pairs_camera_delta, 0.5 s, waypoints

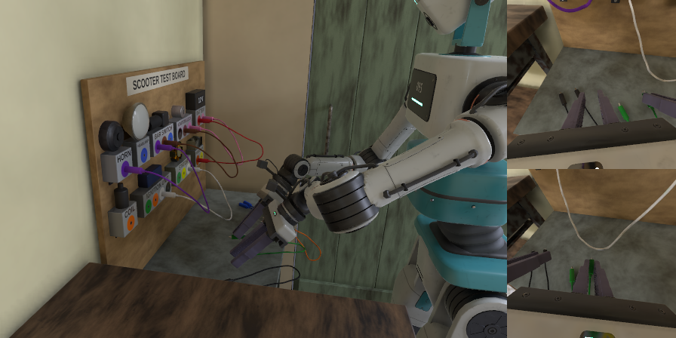R -44 186 1094, -66 75 -6, -13 -4 99, 12. L -43 223 956, -74 65 19, -12 -40 91, 30. Base. Camera 1320, 3 -94 -33

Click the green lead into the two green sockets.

R: position x=+7 y=-20 z=+45 rotation rx=-10.8 ry=-0.2 rz=-1.7 grip=-12 | L: position x=+20 y=-10 z=+81 rotation rx=-4.5 ry=+5.3 rz=-2.2 | base forward=+0 left=+0 turn_left=+0.0
